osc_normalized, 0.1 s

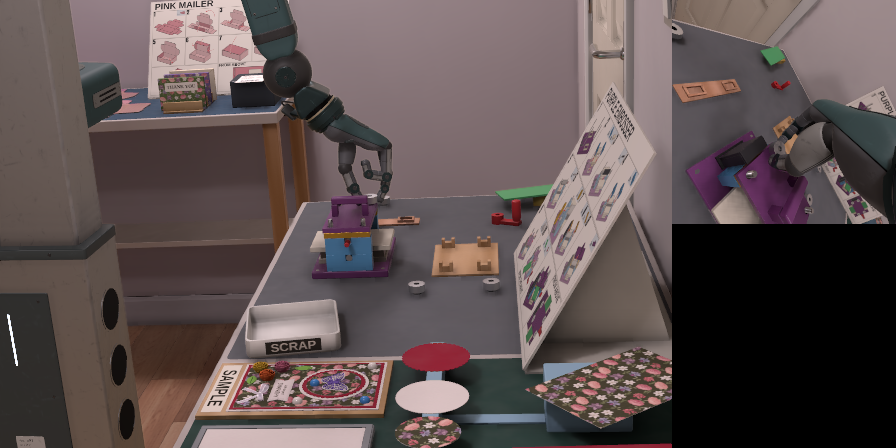R 144 -493 95, -16 -6 -99, 37 -93 0, 8, tips 14 30 124, 16 62 125, 6 44 66. Base. Camera -1553 -800 591, 93 20 -30, 19 -98 -8

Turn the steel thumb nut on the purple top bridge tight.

[-0.003, 0.003, 0.001, 0.026, -0.099, -0.149, 1.00, 0.003, 0.009, -0.003, 0.003, -0.006, -0.003, 0.000, 0.000, 0.000, 0.000, 0.000, 0.000]
